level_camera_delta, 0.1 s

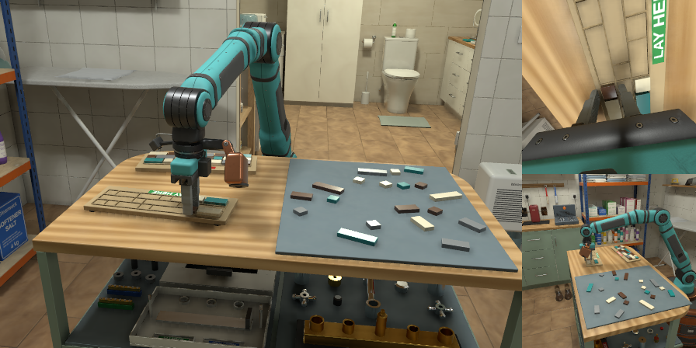R -148 460 965, 0 100 0, 19 0 98, 36. Camera 492, 1 37 93, 100 -2 0

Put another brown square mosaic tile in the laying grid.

R502491501500501500500
